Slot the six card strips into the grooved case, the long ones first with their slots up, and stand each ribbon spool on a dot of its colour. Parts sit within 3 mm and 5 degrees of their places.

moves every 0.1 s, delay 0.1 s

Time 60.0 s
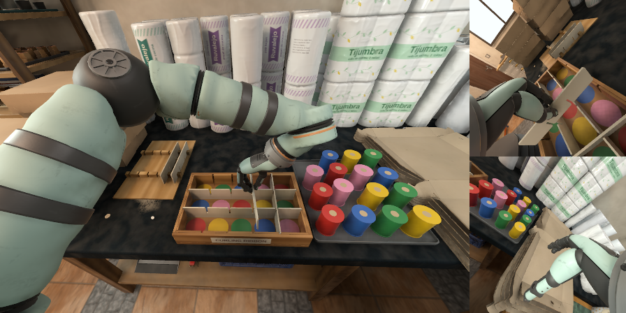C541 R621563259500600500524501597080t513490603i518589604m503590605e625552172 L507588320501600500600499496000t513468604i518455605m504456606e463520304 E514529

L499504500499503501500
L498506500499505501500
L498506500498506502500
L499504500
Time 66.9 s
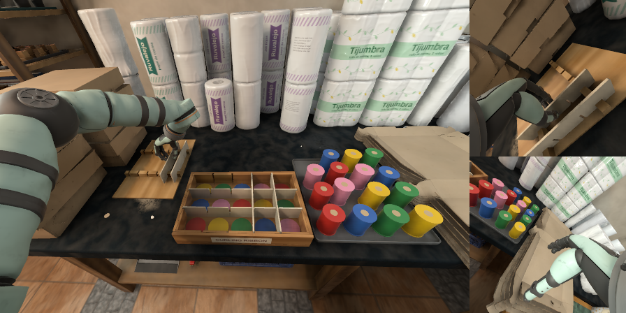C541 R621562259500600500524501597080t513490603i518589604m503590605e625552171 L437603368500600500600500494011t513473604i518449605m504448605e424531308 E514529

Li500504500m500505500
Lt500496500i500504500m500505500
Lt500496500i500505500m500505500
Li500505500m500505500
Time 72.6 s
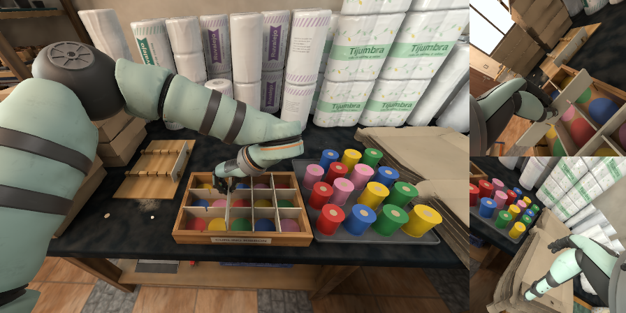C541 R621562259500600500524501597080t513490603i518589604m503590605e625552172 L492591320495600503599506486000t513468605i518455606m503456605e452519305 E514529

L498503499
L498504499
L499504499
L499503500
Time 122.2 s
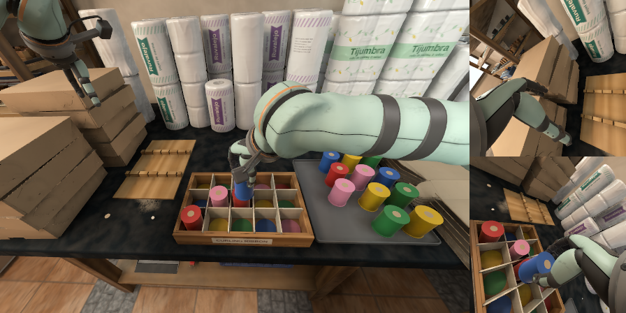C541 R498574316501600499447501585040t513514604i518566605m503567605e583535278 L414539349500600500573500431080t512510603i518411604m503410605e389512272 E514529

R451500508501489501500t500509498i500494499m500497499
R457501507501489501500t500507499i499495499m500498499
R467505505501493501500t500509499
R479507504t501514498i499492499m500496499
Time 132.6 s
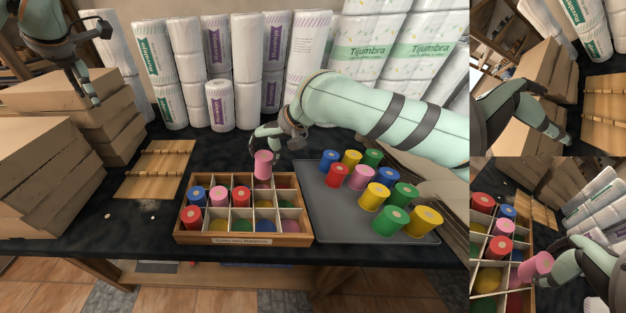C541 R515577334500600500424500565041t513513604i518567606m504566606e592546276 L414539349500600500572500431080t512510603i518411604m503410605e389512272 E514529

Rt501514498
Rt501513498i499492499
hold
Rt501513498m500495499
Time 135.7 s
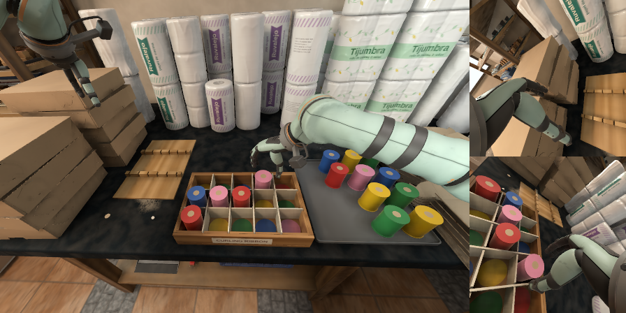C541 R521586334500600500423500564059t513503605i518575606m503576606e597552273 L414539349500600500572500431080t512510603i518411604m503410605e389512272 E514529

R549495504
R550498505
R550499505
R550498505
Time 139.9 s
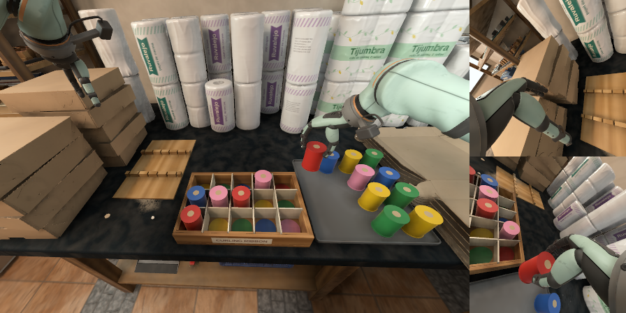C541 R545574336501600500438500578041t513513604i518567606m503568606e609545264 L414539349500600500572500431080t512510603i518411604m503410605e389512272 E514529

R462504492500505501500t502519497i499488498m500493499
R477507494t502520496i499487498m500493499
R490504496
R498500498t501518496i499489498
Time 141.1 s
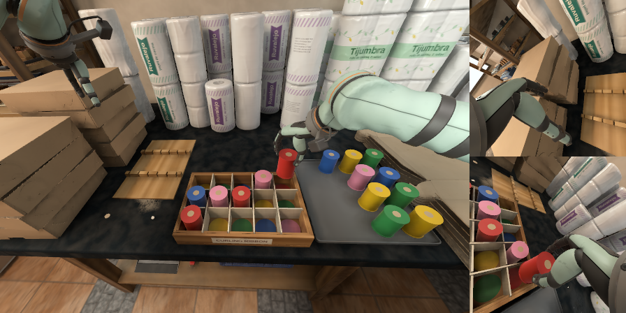C541 R530577333500600500443500582041t513513605i518567605m503567605e602544269 L414539349500600500572500431080t512510603i518411604m503410605e389512272 E514529

R501513497
R501523498
R501532498
R501530498
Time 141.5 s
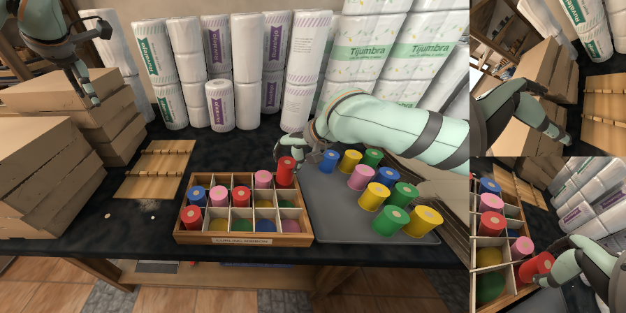C541 R530586333500600500443500582041t513513605i518566605m503567605e603548269 L414539349500600500572500431080t512510603i518411604m503410605e389512272 E514529

R500522499
R500515499
R500511498t501512498i499492499m500496499
R501505498t500505500i500497500m500498500
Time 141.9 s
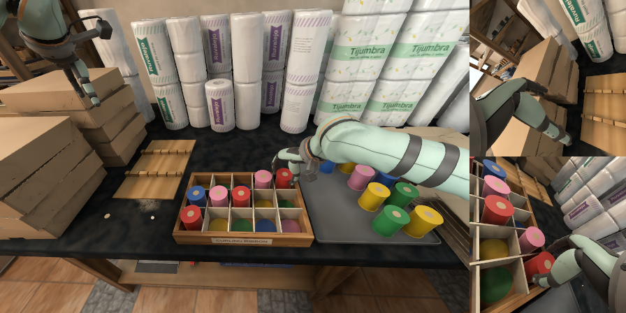C541 R530596333500600500443500582041t513513605i518566605m503567605e603554269 L414539349500600500572500431080t512510603i518411604m503410605e389512272 E514529

R501501498t500499500i500501500m500501500
Rt500499500i500501500
Rt500498500i500502500m500502500
Rt500498500i500502500m500502500
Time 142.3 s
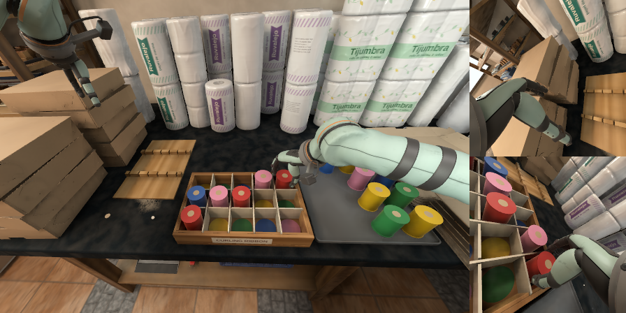C541 R530597333500600500443500582044t513511605i518568606m503569605e603555269 L414539349500600500572500431080t512510603i518411604m503410605e389512272 E514529

Rt500495500i500504500m500505500
Rt500495500i500504500m500504500
Rm500502500
hold
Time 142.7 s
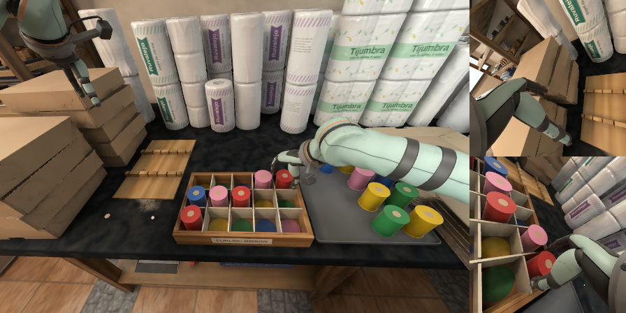C541 R530597333500600500443500582053t513507605i518573606m503573605e603555269 L414539349500600500572500431080t512510603i518411604m503410605e389512272 E514529

R501498499t500497500i500502500m500501500
R501491499t500497500i500503500m500503500
R501481499500501500500t500497500
R507473502500505500500
R515469507500510500500
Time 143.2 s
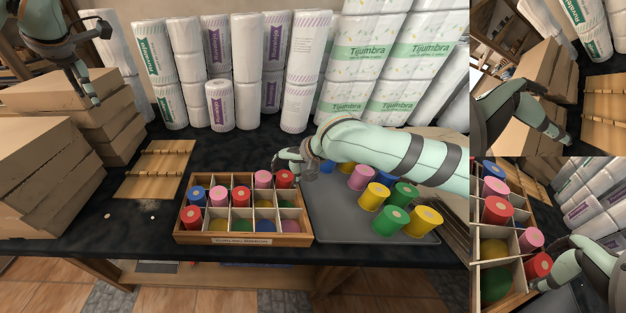C541 R531592333500600500444500583059t513504605i518575606m503576605e604551269 L414539349500600500572500431080t512510603i518411604m503410605e389512272 E514529

R526477514500513500500
R536490519500514500500
R542497522501514500500
R545498523501514500500
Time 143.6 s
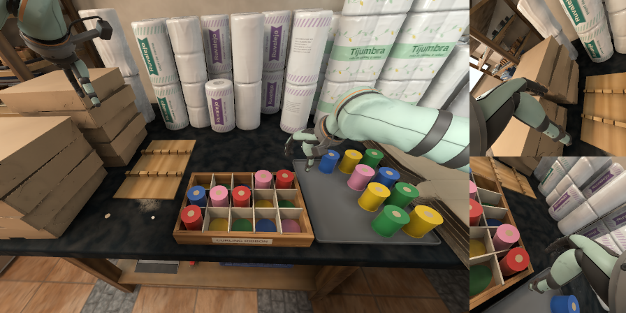C541 R541584339500600500459500591060t513503605i518576606m503576605e606547267 L414539349500600500572500431080t512510603i518411604m503410605e389512272 E514529

R545498523500514500500
R543499523500515500500
R538502520501514499500
R533506517501511499500
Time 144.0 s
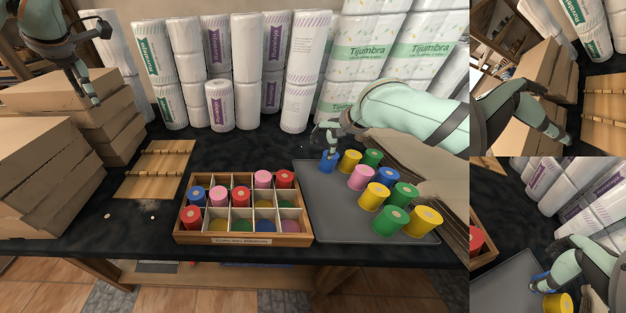C541 R561584350499600499480500598060t513503605i518576606m503576605e607547266 L414539349500600500572500431080t512510603i518411604m503410605e389512272 E514529

R523510512501507500500
R514513507
R507509502
R502502499500500499500
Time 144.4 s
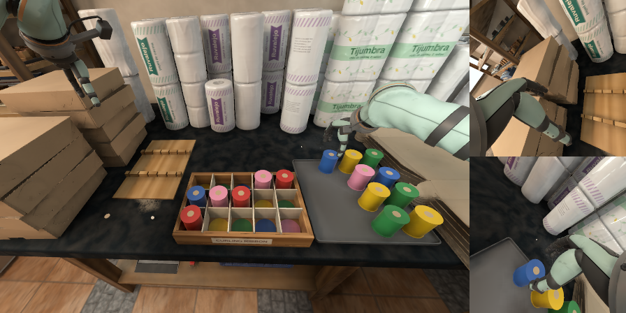C541 R572590356499600500492500600060t513503605i518576606m503576605e607551266 L414539349500600500572500431080t512510603i518411604m503410605e389512272 E514529

hold
hold
hold
hold
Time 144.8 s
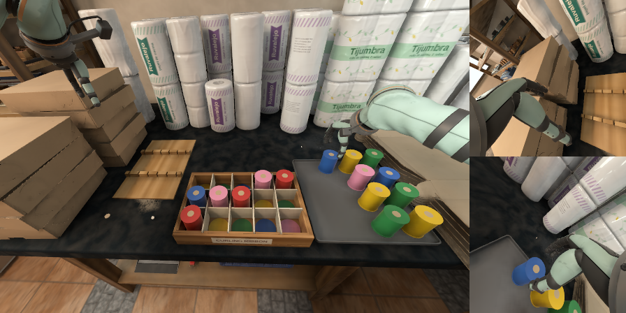C541 R572590356500600500492500600060t513503605i518576606m503576605e607550266 L414539349500600500572500431080t512510603i518411604m503410605e389512272 E514529

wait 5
R501507499
R501515498t500502500i500498500m501497500
R500517498t500503500m501499500
R500515498t501517499i499490500m500494499
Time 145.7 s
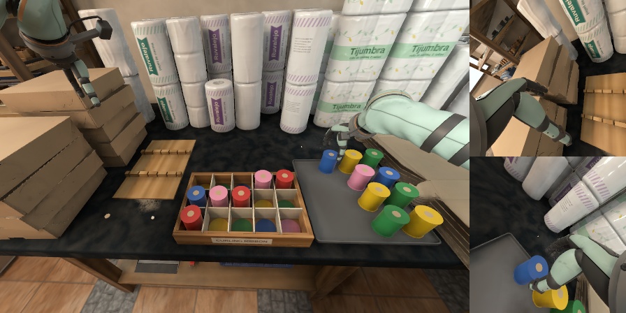C541 R572595356500600500492500600058t513504605i518575606m503575605e607553266 L414539349500600500572500431080t512510603i518411604m503410605e389512272 E514529

R500509498t500503500i500497500m500497500e499503501
Rt501514498i499490499m500493499
Rt499494500i500502500m500500501
Rt500498500i500501500m500498501
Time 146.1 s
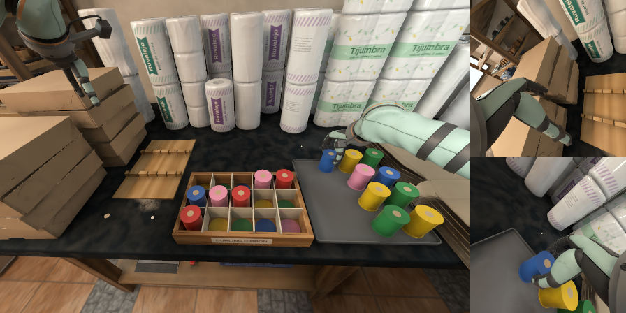C541 R572598356500600500491500600043t513513604i518569605m504569605e607554266 L414538348500600500572500431080t512510603i518411604m503410605e389512272 E514529

Rt500499500i500499500m500500501
Rt501517498i500488499m500494499
Rt502532491i500479496m500490497
Rt500501500i500499500m500499500
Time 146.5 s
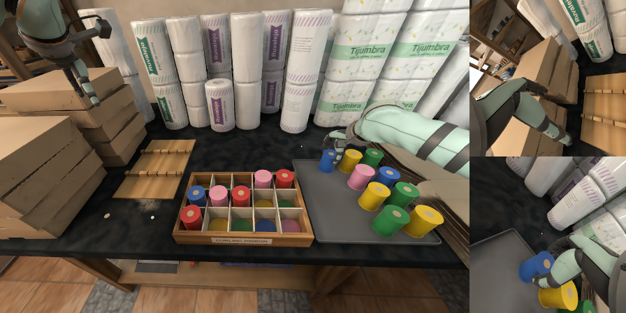C541 R572598356500600500492500600041t513513604i518568605m504568605e607554266 L414538348500600500572500431080t512510603i518411604m503410605e389512272 E514529

Rt501515497i499489498m500495499
R500497498t503528492i499480496m500490498
R500488498500499500500t503532490i499479495m500489497
R499476499500497500500t503529492i499480496m500490498
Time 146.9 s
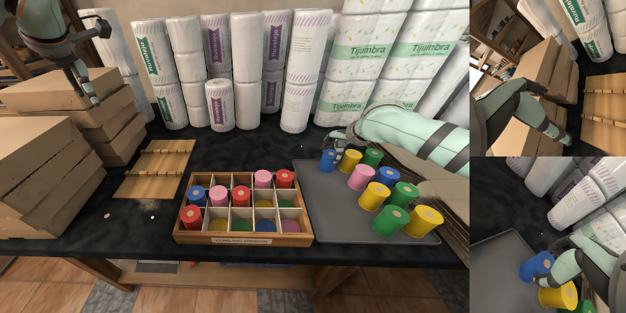C541 R572596356500600500491500600040t513514604i518567605m503567605e607553266 L414538348500600500572500431080t512510603i518411604m503410605e389512272 E514529

R495463497500494500500t502524494i499483497m501491498
R488454495500491501500t502520496i500486498m501493499
R477458491500489500500t501515498i500490499m501495500
R466468488500488500500t501511498i500492499m500496499
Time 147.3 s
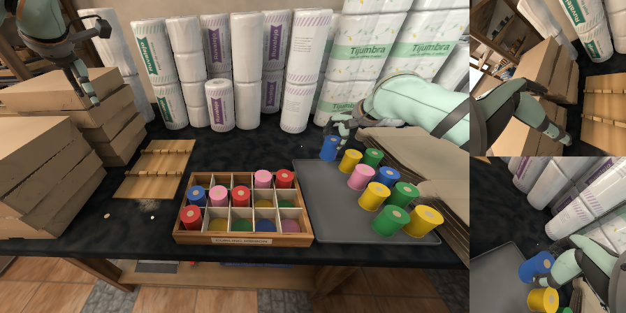C541 R568581355500600500481500598040t513514604i518567605m503567605e607547266 L414538348500600500572500431080t512510603i518411604m503410605e389512272 E514529

R457480486500487500500t500508499i500494499m500497499
R451489484500486500500t500507499i500495499m500498499
R449495483500487501500t501509499i500494500m500497500
R449498483500489501500t501515498i499490499m500495499
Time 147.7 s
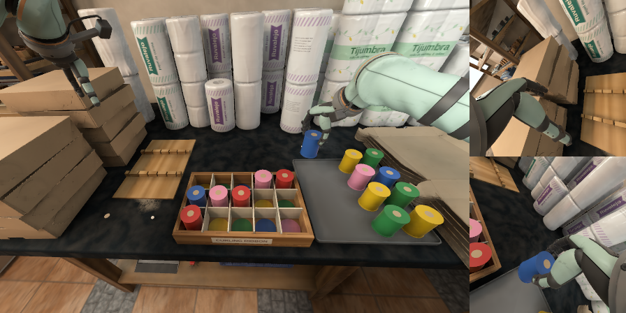C541 R548574349500600500461500592042t513513604i518567605m503567605e603543269 L414539349500600500572500431080t512510603i518411604m503410605e389512272 E514529

R449499483500490500500t502522495i499485498m500492499
R449498483500489500500t502525494i499483497
R449498483500489501500t502523494i500484497
R450499483500489501500t501521496i500486498e475498513
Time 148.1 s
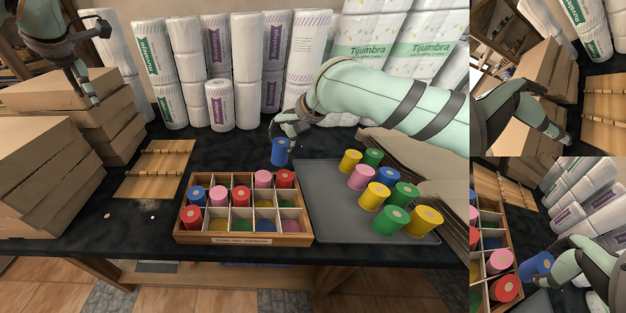C541 R522574341500600500444500583040t513514604i518567605m503567606e592543276 L414539348500600500572500431080t512510603i518411604m503410605e389512272 E514529

R452499484500489500500t501517497i499488499m501494499
R457501486500489500500t501514498i499490499m501495499
R468504489500492501500t501511498i499492499m501497499
R480507492t501508499i500494499
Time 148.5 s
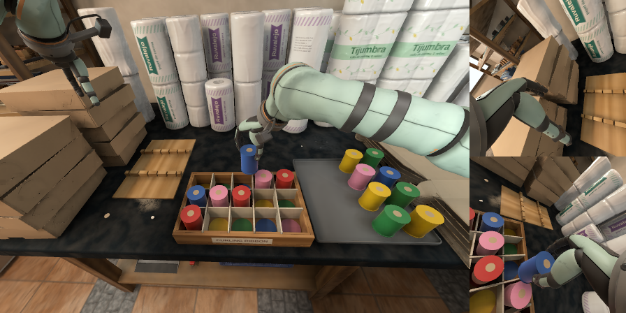C541 R504575335501600500433500574041t513513605i518567606m504567606e583542279 L414538348500600500572500431080t512510603i518411604m503410605e389512272 E514529

R491504495i500495499m500498499
Rt501511498i500492499m500496499
Rt501518497i499489498m500495499
Rt501524495i499484498m500492499
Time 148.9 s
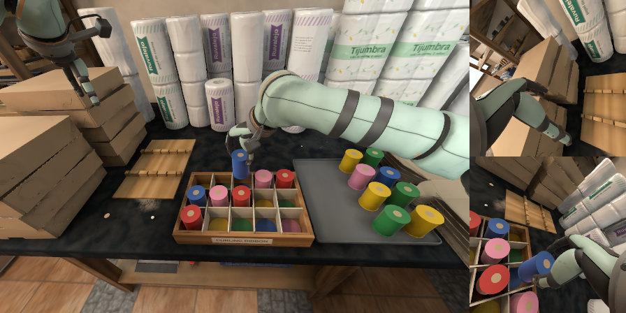C541 R500577334500600500432500574041t513513604i518567605m504567605e580543281 L414538348500600500572500431080t512510603i518411604m503410605e389512272 E514529

R501499499t502525494i499483497
Rt502524494
Rt501521495i500486497
R502499499t501518496i500488498m501494498
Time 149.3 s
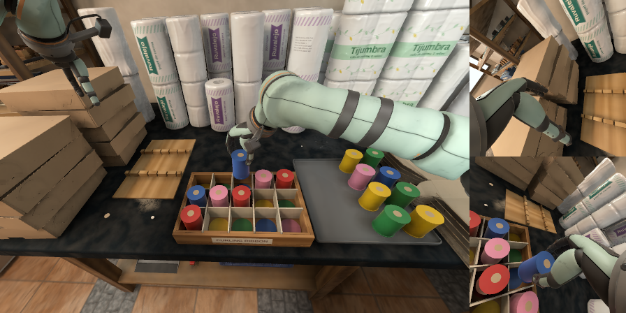C541 R500577334500600500432500574040t513514604i518567605m503567606e580543281 L414538348500600500572500431080t512510603i518411604m503410605e389512272 E514529

Rt501515498i500490499m501495499
Rt501512498i499492499m500496499
Rt501511498m500497499
Rt501510499i499493500
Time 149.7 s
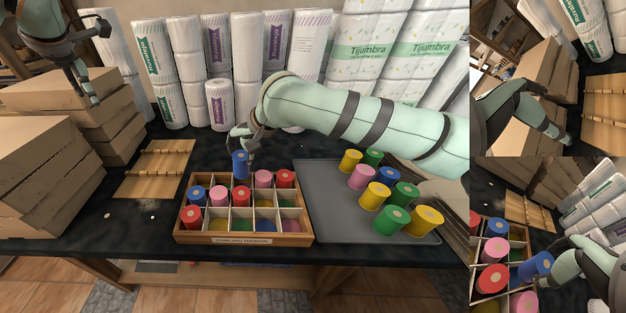C541 R501577334500600500432500574041t513513604i518567605m503567605e580543281 L414538348500600500572500431080t512510603i518411604m503410605e389512272 E514529

Rt501511498i500492499
Rt501517497i500488498m500494499
Rt501522496i499485498m500493499
Rt501523495
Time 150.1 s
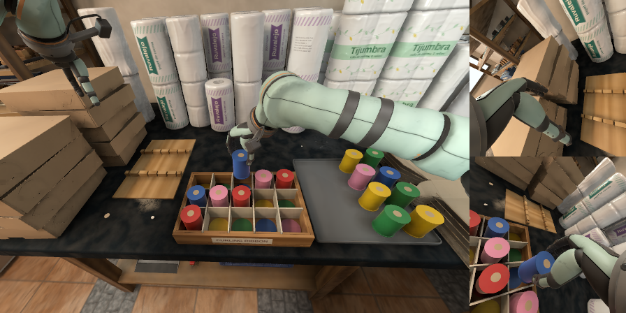C541 R501577334500600500432500574041t513513604i518567605m503566605e580543281 L414538348500600500572500431080t512510603i518411604m503410605e389512272 E514529

R501503498
R501511497t502520496i500486498
R501520498t502517497i500488498m501494499
R501529498t501516497i500489498m501495499
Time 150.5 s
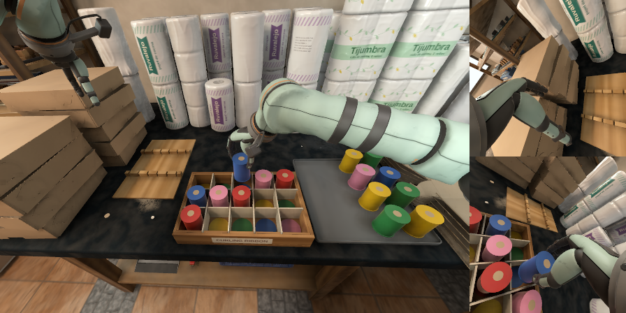C541 R501583334500600500432500574040t513513604i518567606m503567605e581546281 L414538348500600500572500431080t512510603i518411604m503410605e389512272 E514529

R501529498t501514497i499490498
R501522499t501513498i499491499m500496499
R501516499t501512498
R500512498t501515498i500490499
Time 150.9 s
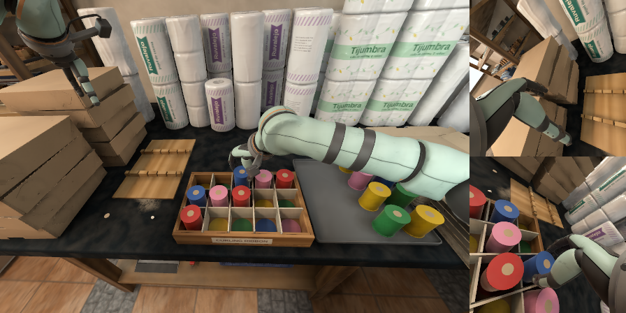C541 R501593334500600500432500574041t513513604i517567605m503567605e582552281 L414538348500600500572500431080t512510603i518411604m503410605e389512272 E514529

R500507498t500507500i500495500m500498500
Rt500499500i500500499m501500500
Ri500501500m500501500
Rt500499500i500502500m500502500
Rt500498500i500502500m500503500
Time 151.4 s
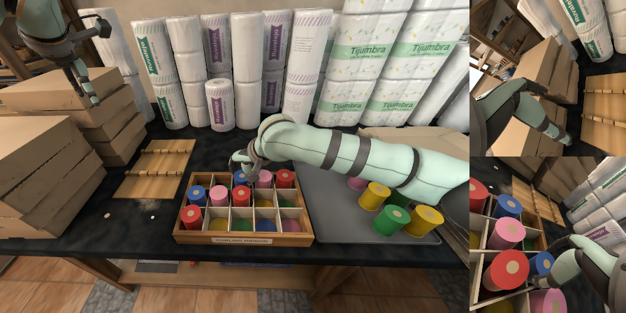C541 R501596334500600500432500574044t513511605i518569605m503568605e582555281 L414538348500600500572500431080t512510603i518411604m503410605e389512272 E514529

Rt500497500i500503500m500504500
Rt500495500i500504500m500504500
Ri500502500
Ri500501500
Rt500499500
R501493499t500497500i500503500m500503500
R501485499
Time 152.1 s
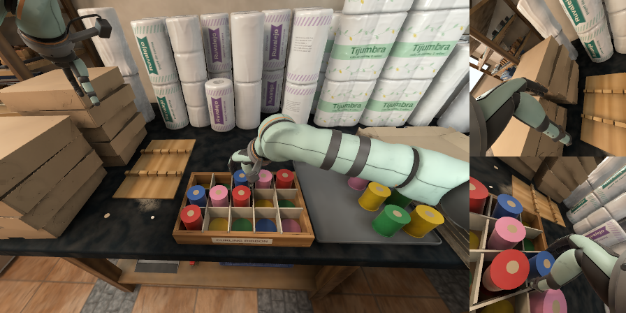C541 R501596334500600500432500574054t513506605i518572605m503573605e582554281 L414538348500600500572500431080t512510603i518411604m503410605e389512272 E514529

R502480498
R504477497
R515478493
R531483487
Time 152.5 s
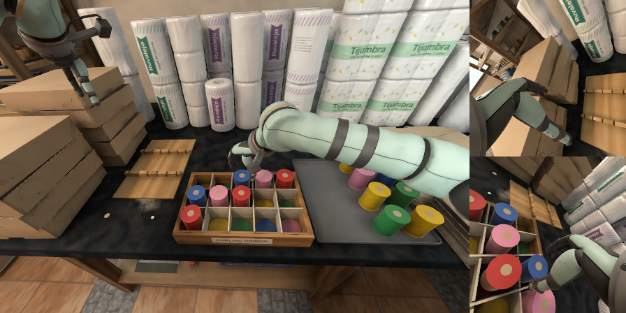C541 R501588334500600500432500574059t513504605i518575605m503575605e582550281 L414538348500600500572500431080t512510603i518411604m503410605e389512272 E514529

R542489483
R548495482
R549498481
R548499481
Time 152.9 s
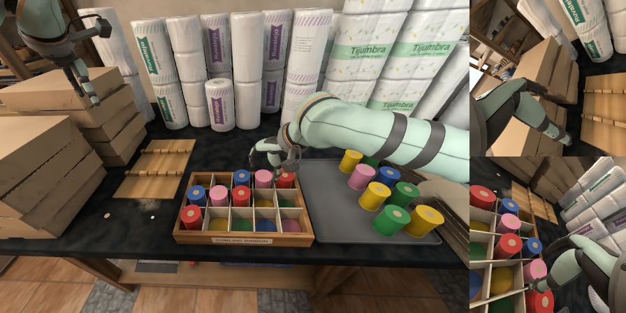C541 R521584327499600501432499574059t513503605i518575605m503575605e602548270 L414538348500600500572500431080t512510603i518411604m503410605e389512272 E514529

R548499481
R548500481
R549499481
R549499481
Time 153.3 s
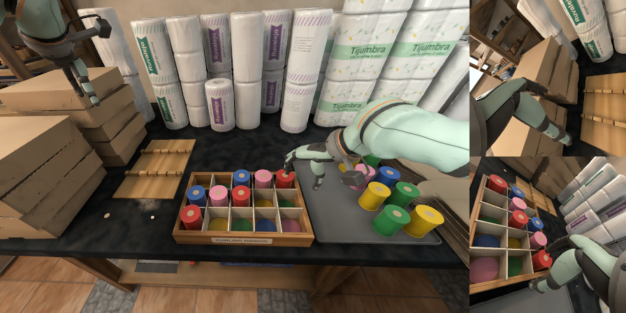C541 R539584320499600501432499574059t513503605i518575605m503575605e614548259 L414538348500600500572500431080t512510603i518411604m503410605e389512272 E514529

R549499481
R549499482
R548500482
R548500481
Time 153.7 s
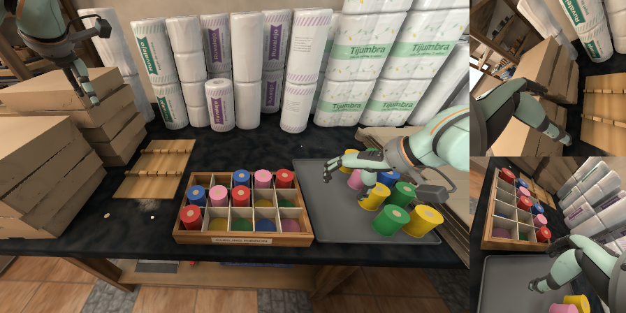C541 R560584312499600501432499574059t513503605i518575605m503575605e626547241 L414538349500600500572500431080t512510603i518411604m503410605e389512272 E514529

R547502482
R545505483
R535509486
R520513492
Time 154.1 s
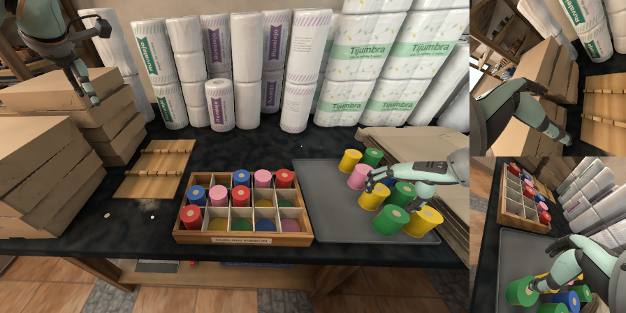C541 R581585305499600500432499574059t513503605i518575605m503575605e631544223 L414538349500600500572500431080t512510603i518411604m503410605e389512272 E514529

R509510496
R502504498
hold
hold
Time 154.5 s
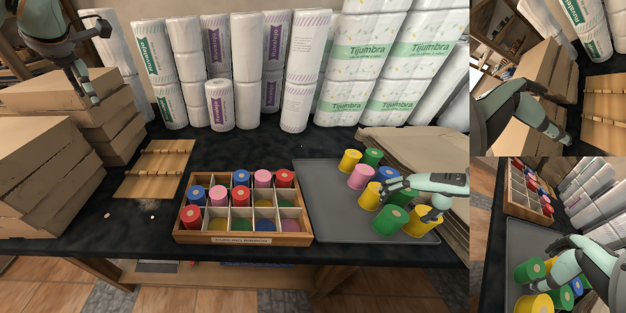C541 R587590302500600500432500574059t513503605i518575605m503575605e632544219 L414538349500600500572500431080t512510603i518411604m503410605e389512272 E514529

R500498499
hold
hold
R499498499
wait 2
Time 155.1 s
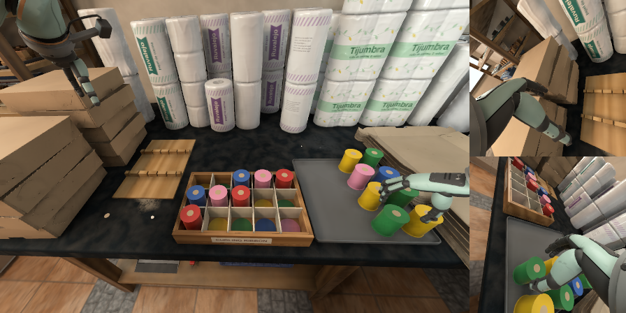C541 R587590302500600500432500574059t513503605i518575605m503575605e632544219 L414538349500600500572500431080t512510603i518411604m503410605e389512272 E514529

hold
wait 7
R500506500
R500515500t500503500i500497500m500497500
R500518499t500505500m500498500
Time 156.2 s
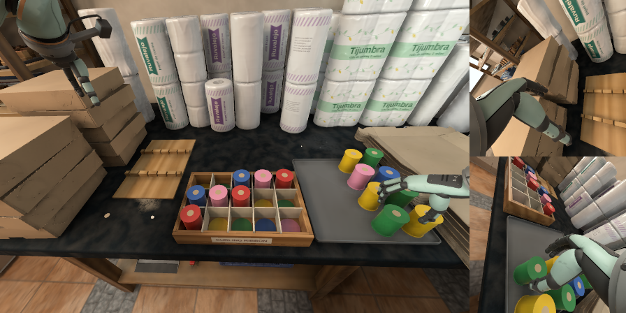C541 R587593303500600500432500574058t513504605i518575605m503575605e632546219 L414538349500600500572500431080t512510603i518411604m503410605e389512272 E514529

R500516499t501518499i500488500m500494499
R500509499t500502500i500498500m500499500
Rt500497500i500501500m500499500
Rt499493500
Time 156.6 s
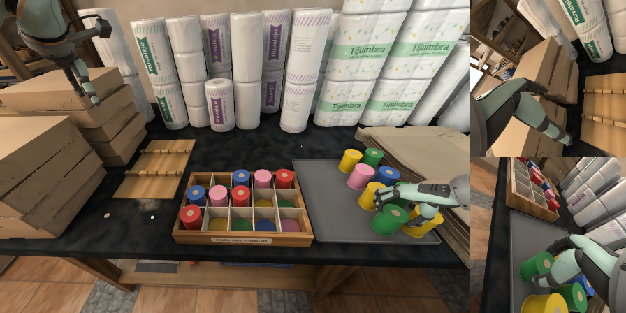C541 R587598303500600500432500574048t513510605i518570605m503572605e632548220 L414538349500600500572500431080t512510603i518411604m503410605e389512272 E514529

Rt500502500i500497500m500497500
Ri500495500m500495500
Ri500495500m500495500
Rt500501500i500499500m500499500
Rt501516498i500490499m500496499
